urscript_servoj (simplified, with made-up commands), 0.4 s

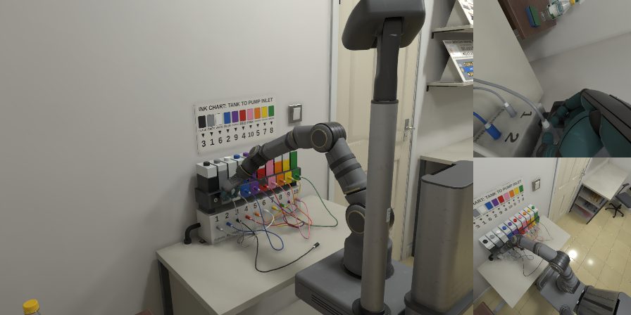R joints 4 30 10 87 44 40 -115, 593 124 179, 43 -6 -90, 14 99 0, 2, tips 14 28 90, 16 48 93, 5 38 52. Torso joints 531. Base. Camera -464 825 696, 79 -56 -26, -59 -81 -5
servoj([0.0671, 0.5192, 0.1708, 1.5228, 0.7602, 0.7046, -2.0134])
rq_move(249)
set_thumb([0.014, 0.028, 0.090])
set_index([0.016, 0.048, 0.093])
set_middle([0.005, 0.038, 0.052])
set_torso([0.531])
set_base([0.000, 0.000, 0.0000])

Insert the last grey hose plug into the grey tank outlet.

servoj([0.0711, 0.5353, 0.1657, 1.4964, 0.7562, 0.7125, -2.0114])
rq_move(255)
set_thumb([0.018, 0.052, 0.075])
set_index([0.021, 0.025, 0.072])
